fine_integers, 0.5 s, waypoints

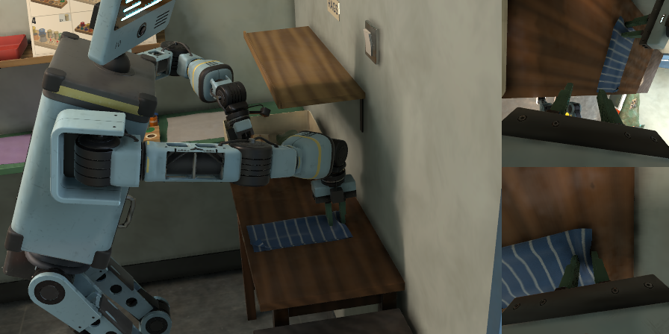R 619 -28 15, 5 -1 -100, 100 0 5, 23. L 424 166 123, 18 -49 -85, 0 -87 50, 46. Base. Camera 252 -1578 994, 8 89 -45, 99 -13 -8
61903,-2789,1498,21848,21908,443,2304,42402,16611,12250,26069,677,2408,4586,0,0,0

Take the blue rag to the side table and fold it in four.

61104,-2786,1551,20966,21021,2213,1197,42448,16614,12240,26072,678,2405,4586,-1,-7,0
